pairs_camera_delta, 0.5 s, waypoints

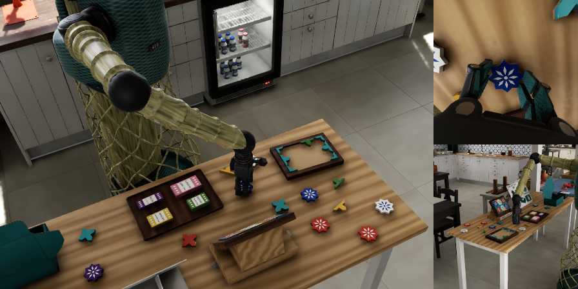R 106 157 1725, 6 71 70, -25 69 -68, 63. Base. Camera 2134, -6 -71 -70

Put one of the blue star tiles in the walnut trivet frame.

position x=+57 y=-78 z=+4 rotation rx=-0.2 ry=-2.9 rz=-2.5 grip=-11
